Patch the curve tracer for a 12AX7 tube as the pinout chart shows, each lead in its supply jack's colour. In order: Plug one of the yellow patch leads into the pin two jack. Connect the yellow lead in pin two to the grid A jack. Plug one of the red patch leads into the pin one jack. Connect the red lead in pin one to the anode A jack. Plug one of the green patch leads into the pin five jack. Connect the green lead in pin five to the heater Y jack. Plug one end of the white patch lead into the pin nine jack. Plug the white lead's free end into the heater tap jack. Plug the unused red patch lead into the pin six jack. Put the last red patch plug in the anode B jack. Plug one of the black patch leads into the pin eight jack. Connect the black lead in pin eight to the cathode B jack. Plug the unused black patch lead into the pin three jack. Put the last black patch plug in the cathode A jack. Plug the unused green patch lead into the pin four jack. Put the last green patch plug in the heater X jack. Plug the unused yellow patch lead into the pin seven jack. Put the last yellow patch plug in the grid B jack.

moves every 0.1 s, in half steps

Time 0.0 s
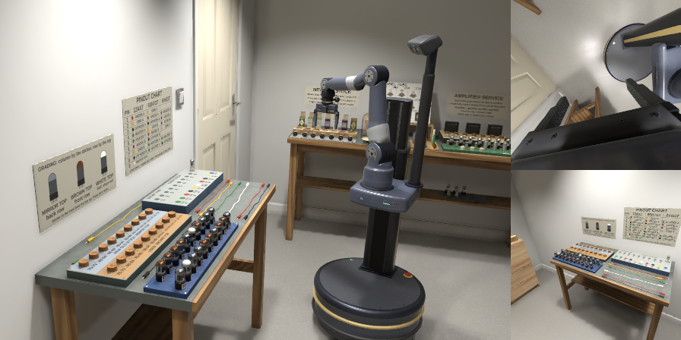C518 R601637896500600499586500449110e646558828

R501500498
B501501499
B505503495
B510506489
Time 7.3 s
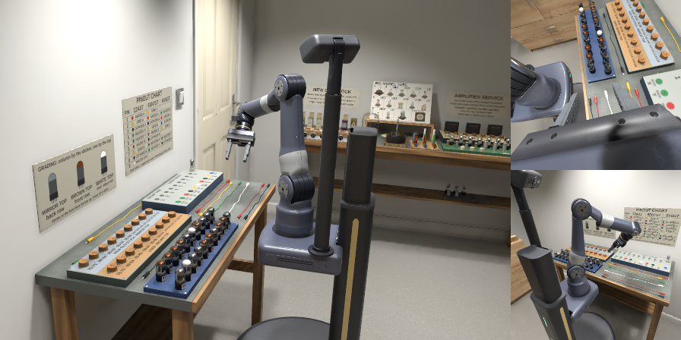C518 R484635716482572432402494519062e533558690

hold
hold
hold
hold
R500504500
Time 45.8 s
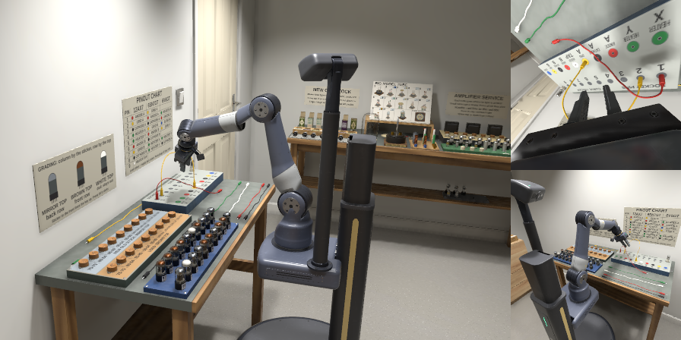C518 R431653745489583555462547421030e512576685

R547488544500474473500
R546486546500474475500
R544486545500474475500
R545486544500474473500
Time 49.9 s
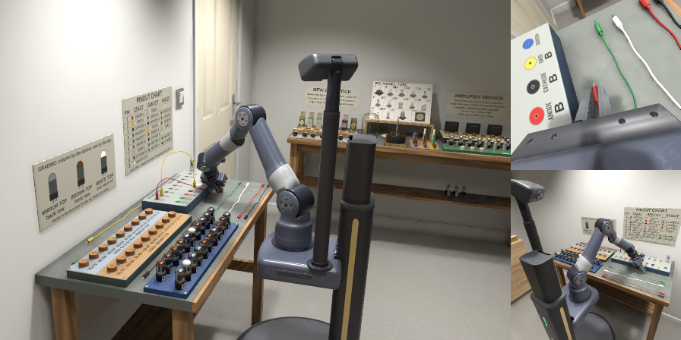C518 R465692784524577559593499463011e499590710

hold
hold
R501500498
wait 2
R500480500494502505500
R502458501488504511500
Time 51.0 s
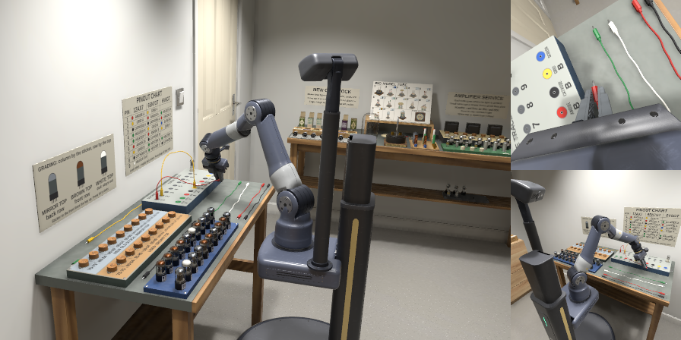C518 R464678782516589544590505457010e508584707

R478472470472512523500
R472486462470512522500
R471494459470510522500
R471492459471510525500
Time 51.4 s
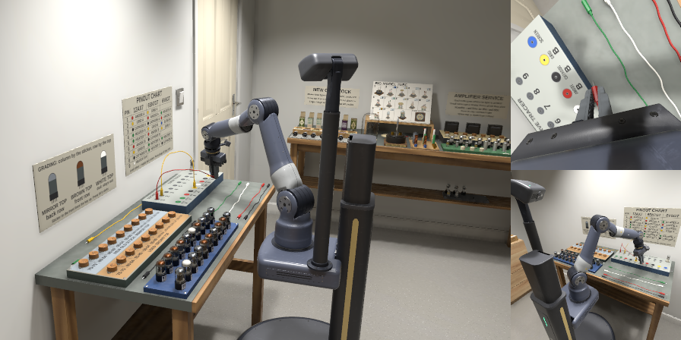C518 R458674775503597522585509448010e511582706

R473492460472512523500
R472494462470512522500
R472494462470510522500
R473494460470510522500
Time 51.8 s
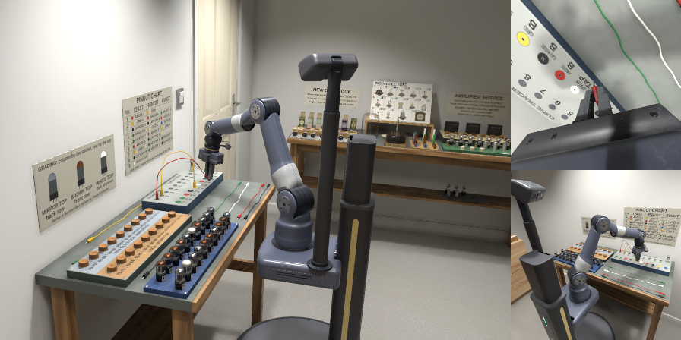C518 R452672766487599501579511439010e512582708

R471492459469510524500
R471492459471510525500
R473492460472512523500
R471492459470512522500
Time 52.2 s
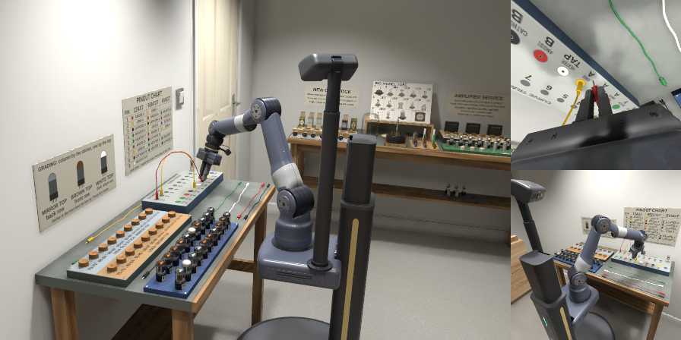C518 R445670757469593481571510431010e513582709

R471492459470510522500
R471492459472510523500
R470492457472510523500
R471494459472510523500
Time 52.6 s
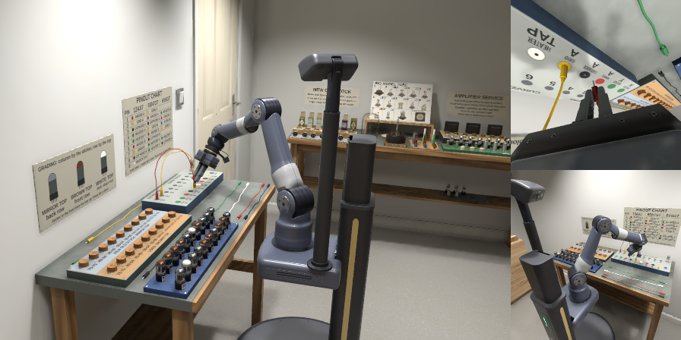C518 R438669748452581465564505424010e513583710

R473506466475510519500
R477518474478508516500
R481524481483506514500
R487520488489504509500
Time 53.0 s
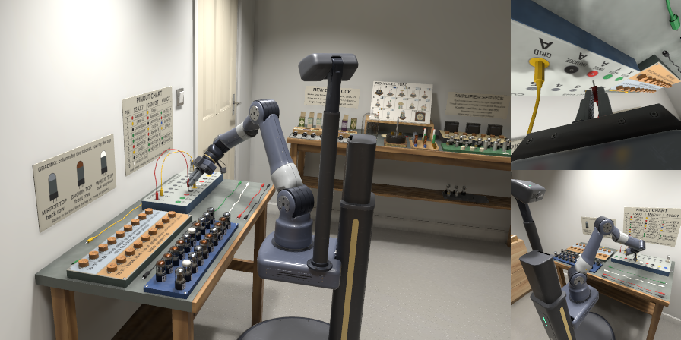C518 R433672742440567456559500419010e511585713

R494512494494502505500
hold
hold
R503498499
hold
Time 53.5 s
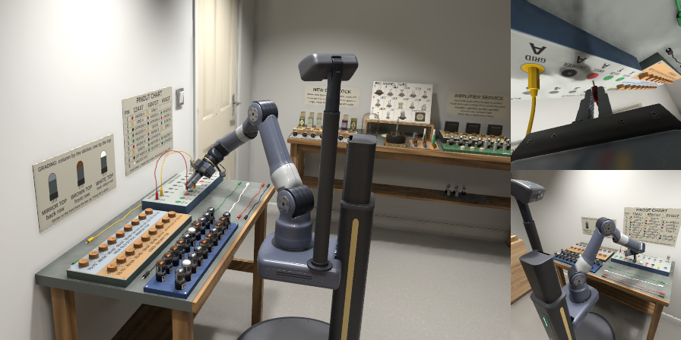C518 R432674742438565455558499419010e511586715

hold
hold
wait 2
R501504498499500502500
R499508497
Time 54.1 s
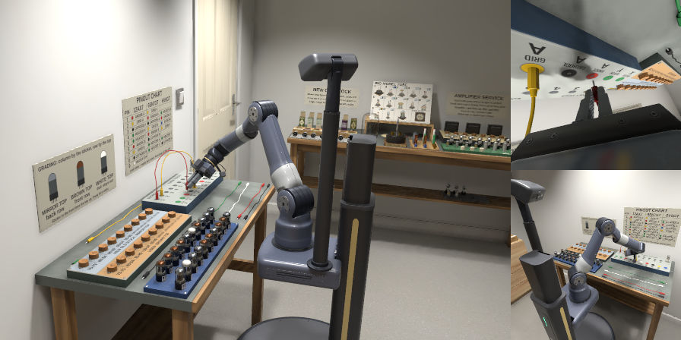C518 R432674741438564455558499419010e511586715

R499510497501500503500
R499510497
R501510498500500500500
R501510498
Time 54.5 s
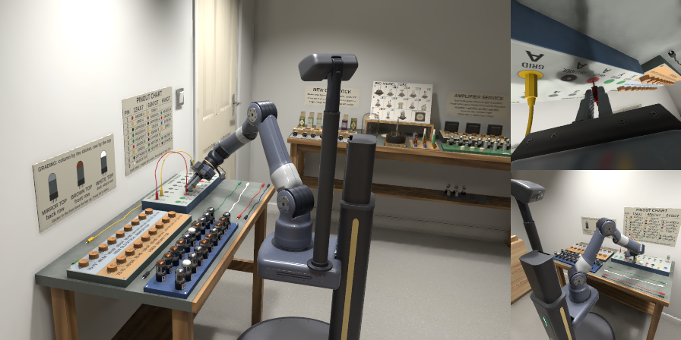C518 R432676741437564455558500419010e510587715

R500510500
R501512498
R501512498
R501512498
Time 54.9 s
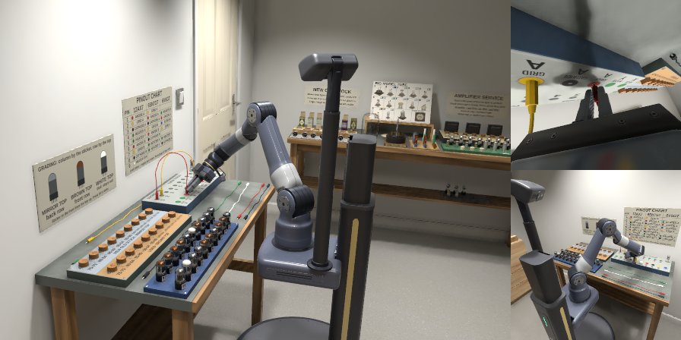C518 R432678741437564455558500419010e509588716

R501516498
R501518498
R501520498
R501522498
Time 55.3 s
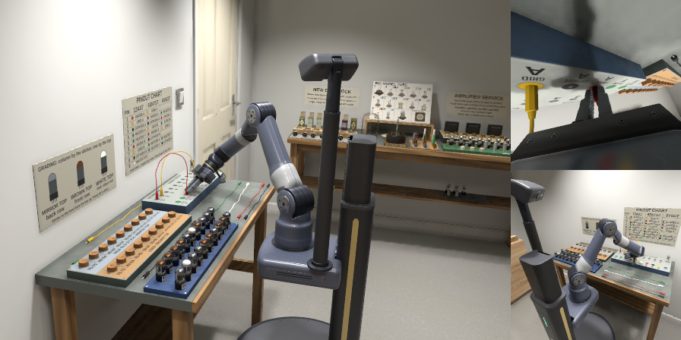C518 R432679741437563455558501419010e509589717

R501526498
R500500500500500500500
R500500500501500496500
hold
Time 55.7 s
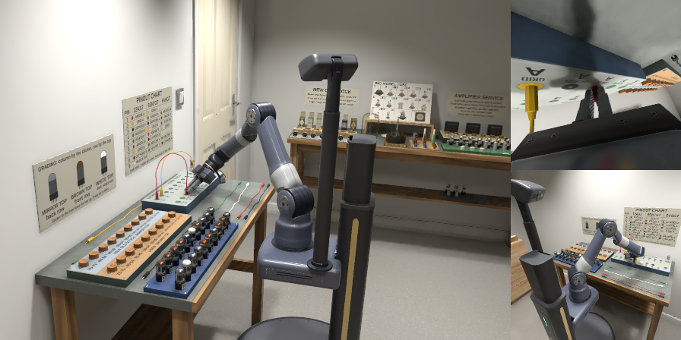C518 R431680741437563455558500419010e509589717

hold
hold
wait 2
R501500498501500498500
hold
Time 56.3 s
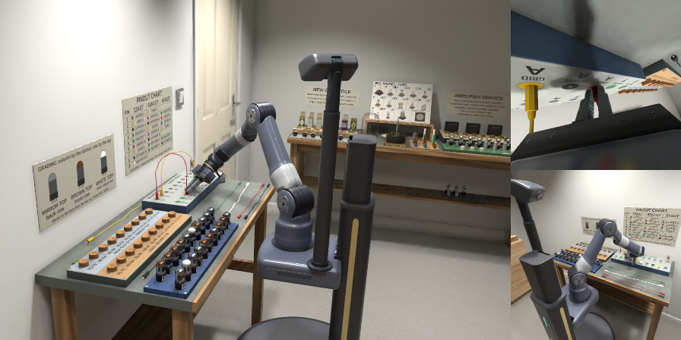C518 R431680741437564455558500419010e509588717

hold
R503500499500500500510
R503500499500500500509
R500500500
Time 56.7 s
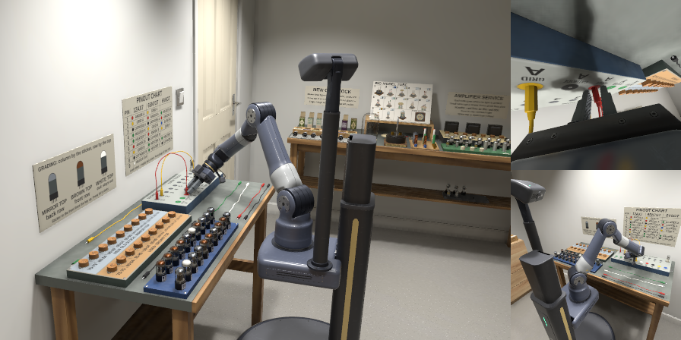C518 R432680741438564455558500419019e509588717

hold
R502496501
R514486509
R526474517503500499500
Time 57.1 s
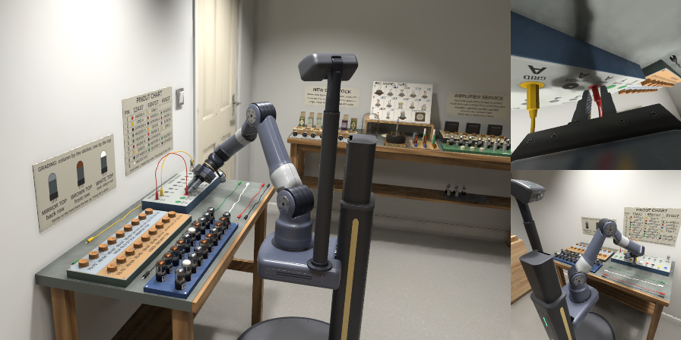C518 R433679742438564455558500419019e510588717

R529470520510498495503
R528472519518494489505
R524474518524490483500
R522476517527490481503
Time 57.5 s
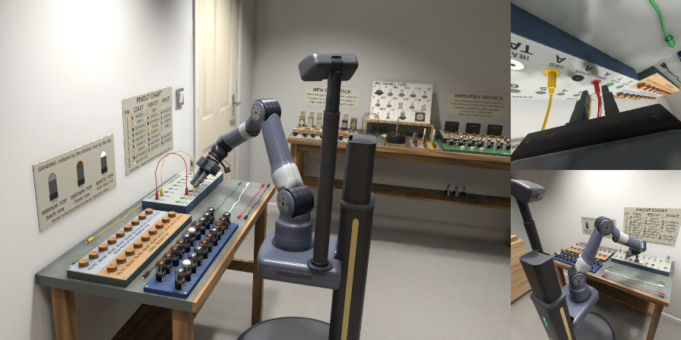C518 R439673746445574461562505422024e514584713

R524478518529490480500
R526480523529490480500
R532484533529490480500
R537486543529488480500
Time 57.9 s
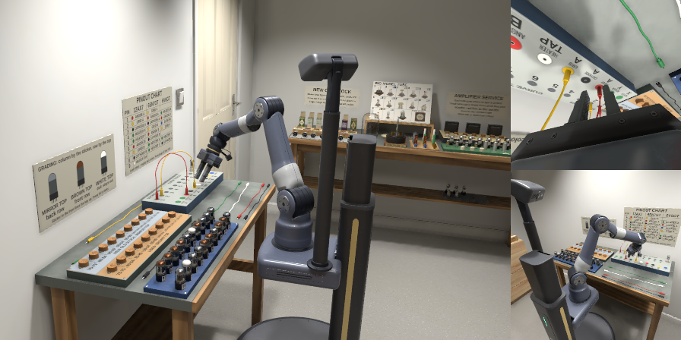C518 R444669752460588475569512428027e516581707

R543492556529488480500
R547496563529490480503
R550498568529490480500
R551496571531490480500
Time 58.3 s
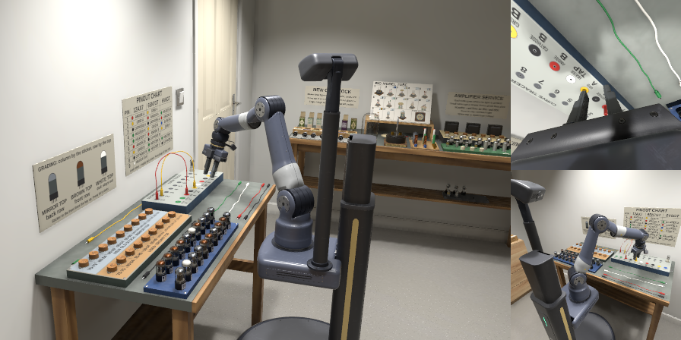C518 R454668765475597493577515438030e517580707

R551498571529490480500
R551498571529490480500
R549500570529490480500
R551500571531490480500
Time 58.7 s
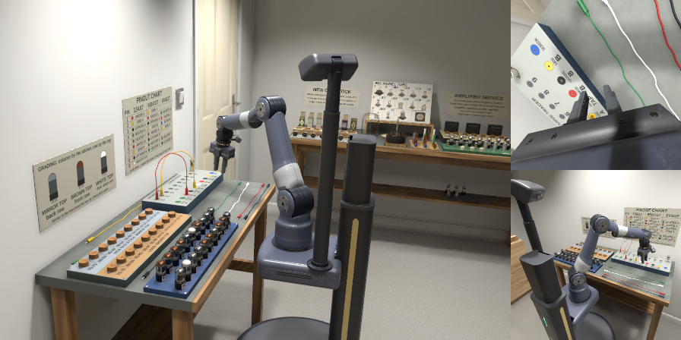C518 R465667781490599514584516448030e518581709

R551500571531490480500
R552498569529490480500
R548502568530488478500
R547508565529488480500
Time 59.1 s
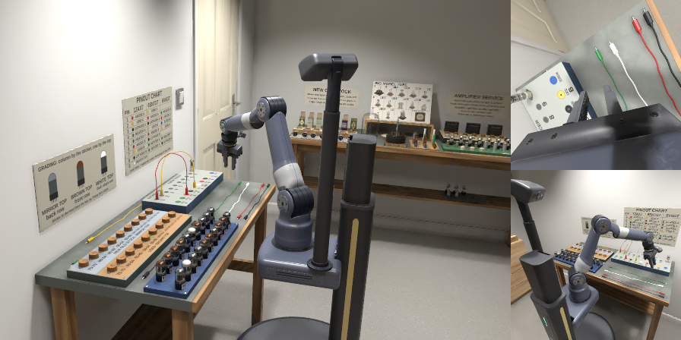C518 R477668797503593536590513458030e518581711

R540518554529490480500
R534528546531490480500
R523540532531490480500
R518548522529490482500
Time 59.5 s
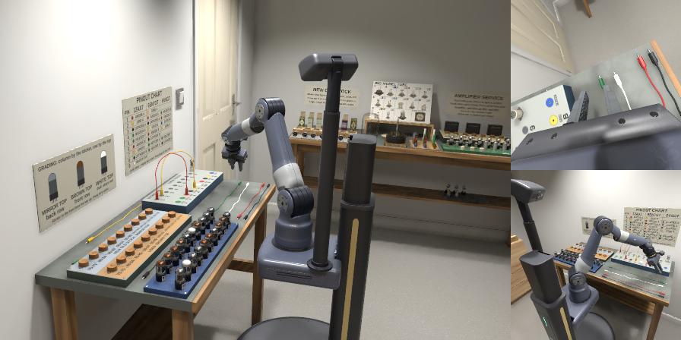C518 R484674807512582556594508468030e517583714

R512550516526490483500
R509546511521492486500
R506536508518494489500
R505526506513496492500
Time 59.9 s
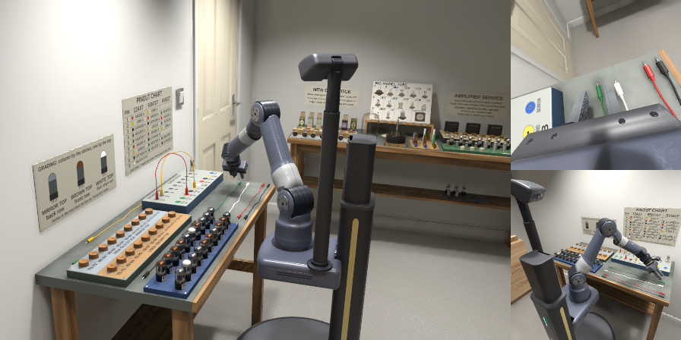C518 R486684811517570570597502474030e513587718

R503514503508498494500
hold
hold
hold
